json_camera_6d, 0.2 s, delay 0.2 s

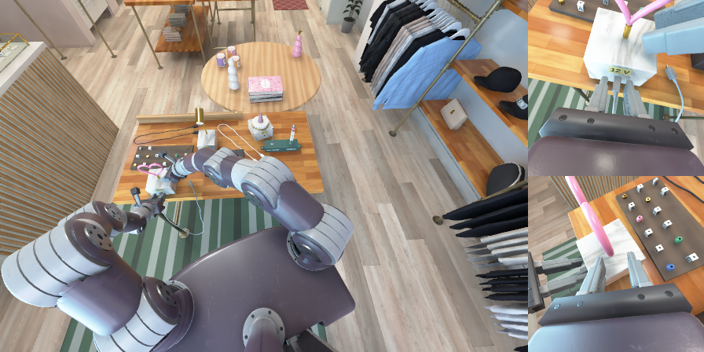R -436 -5 906, -72 19 67, 24 -84 50, 41. L -472 93 906, -9 -32 94, 99 -11 6, 30. Base. Camera 1666, 0 -51 -86
{"right": {"position": [-0.436, -0.005, 0.906], "rotation": [-0.650, -0.516, -0.557, 0.238, -0.835, 0.496], "gripper": 0.041}, "left": {"position": [-0.472, 0.093, 0.906], "rotation": [-0.079, -0.940, -0.332, 0.993, -0.105, 0.061], "gripper": 0.030}, "base": [0.000, 0.000, 0.000]}

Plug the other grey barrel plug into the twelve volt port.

{"right": {"position": [-0.424, -0.016, 0.886], "rotation": [-0.665, -0.628, -0.405, 0.449, -0.769, 0.456], "gripper": 0.041}, "left": {"position": [-0.470, 0.077, 0.858], "rotation": [-0.079, -0.940, -0.333, 0.993, -0.105, 0.062], "gripper": 0.030}, "base": [0.000, 0.000, 0.000]}
